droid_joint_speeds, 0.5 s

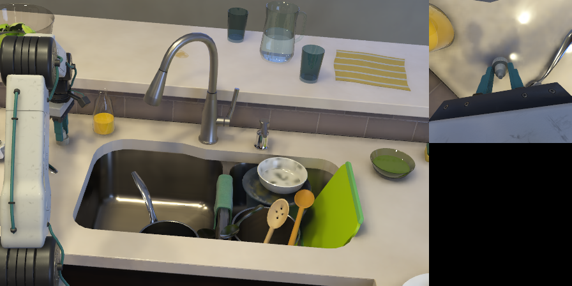R joints -7 30 94 0 56 -76, 860 50 32, 0 0 -100, -99 12 0, 31. Camera -731 -399 1098, 83 0 -55, 4 -100 7

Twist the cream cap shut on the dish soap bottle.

[0.00, -0.01, -0.01, 0.00, 0.01, -0.02, 1.00]
